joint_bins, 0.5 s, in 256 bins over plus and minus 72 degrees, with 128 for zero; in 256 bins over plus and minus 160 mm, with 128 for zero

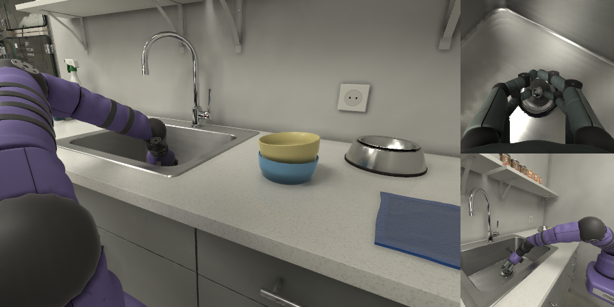R joints 109 -66 118 95 108 41 18, 633 377 771, 52 35 -78, 56 -83 0, 0, tips 18 -6 146, 18 7 146, -18 16 145, -18 -17 145. Torso joints 424. Camera -27 -261 1145, 83 46 -32, 49 -87 1

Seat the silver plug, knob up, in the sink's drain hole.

127 131 126 129 124 128 131 0 128 128 128 128 128 128 128 128 128 128 128 128 128
